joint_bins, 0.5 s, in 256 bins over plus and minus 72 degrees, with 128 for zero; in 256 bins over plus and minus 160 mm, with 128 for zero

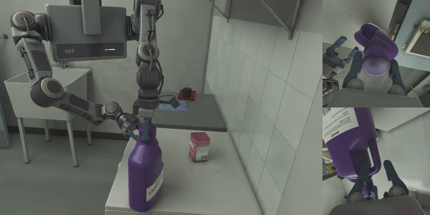R joints 44 -3 59 75 -56 52 -126, 365 115 190, 84 41 -34, -44 90 1, 34. L joints 118 -14 13 79 5 -39 -107, 453 85 272, -1 0 -100, 85 -52 0, 61. Torso joints 730. Base. Camera 1054 -183 639, -81 43 -39, 45 89 4

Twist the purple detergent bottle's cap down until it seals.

127 123 135 111 146 118 141 120 128 128 128 128 128 128 128 184 128 128 128 128
